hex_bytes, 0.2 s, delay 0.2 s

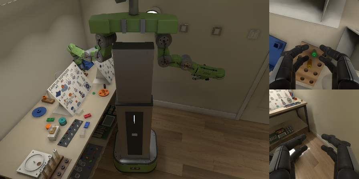R 543 990 1379, -49 54 69, 81 0 58, 40, tips 18 -28 147, 18 28 146, -18 28 146, -18 -28 147. L -542 1052 1574, 21 98 1, 8 0 -100, 28, tips 18 22 146, 18 -22 147, -18 -22 147, -18 22 147. Base. Camera 1150, -1 64 77, 100 1 0

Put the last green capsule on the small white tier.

800800800800800800ADF8008008008008008008008008008008008007DC8028A38077FC802C77800800800800800800800800800800800800800800800
